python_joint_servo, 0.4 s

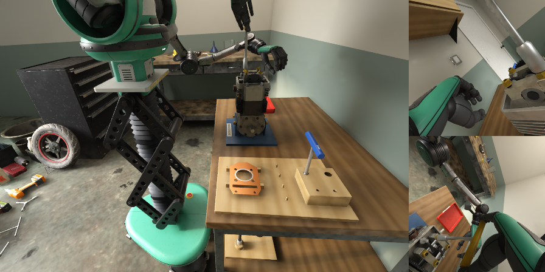R joints 125 20 -107 110 97 -36 -9, 396 130 1209, 46 3 -89, -9 100 -1, 96, tips 20 -12 120, 22 117 119, 4 117 125, -15 130 111, -34 115 94. L joints 18 23 0 93 84 -67 -60, 534 166 1041, 32 -49 -81, -42 69 -59, 16, tips 15 -31 124, 21 -62 125, 4 -62 125, -12 -63 122, -28 -65 109. Torso joints 377. Base. Camera 313 -736 1242, -11 85 -51, 99 9 -6
right.servo_j([2.177, 0.352, -1.860, 1.919, 1.690, -0.625, -0.165])
right.gripper.move(0.096)
right.move_thumb(0.020, -0.012, 0.120)
right.move_index(0.022, 0.117, 0.119)
right.move_middle(0.004, 0.117, 0.125)
right.move_ring(-0.015, 0.130, 0.111)
right.move_little(-0.034, 0.115, 0.094)
left.servo_j([0.317, 0.405, 0.003, 1.621, 1.469, -1.167, -1.050])
left.gripper.move(0.016)
left.move_thumb(0.015, -0.031, 0.124)
left.move_index(0.021, -0.062, 0.125)
left.move_middle(0.004, -0.062, 0.125)
left.move_ring(-0.012, -0.063, 0.122)
left.move_little(-0.028, -0.065, 0.109)
torso.move(0.377)
base.move(0.000, 0.000, 0.000)

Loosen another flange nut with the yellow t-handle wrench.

right.servo_j([2.184, 0.347, -1.876, 1.923, 1.686, -0.608, -0.156])
right.move_thumb(0.019, -0.001, 0.123)
right.move_middle(0.005, 0.103, 0.128)
right.move_ring(-0.016, 0.130, 0.111)
right.move_little(-0.034, 0.116, 0.093)
left.move_ring(-0.012, -0.062, 0.122)
left.move_little(-0.028, -0.064, 0.109)
